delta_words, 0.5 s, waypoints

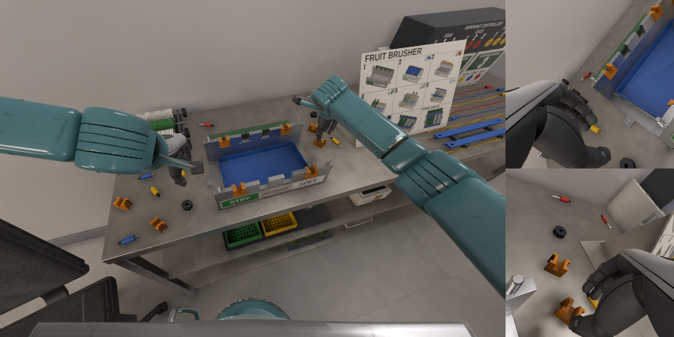R 247 453 518, 0 100 0, 69 0 73, 36, tips 15 21 124, 21 72 125, 4 72 125. L -158 355 271, -2 100 0, 8 0 -100, 36, tips 15 -21 124, 21 -72 125, 4 -72 125. Base. Head 0 52. Camera 1361, 0 78 62, 100 0 0

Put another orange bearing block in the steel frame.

R down 1 tipaway 0 open 1t500500500i500499500m500500500 L left 137 down 52 near 4 cw 9 tipright 1 open 1t500501500i500500500m500500500
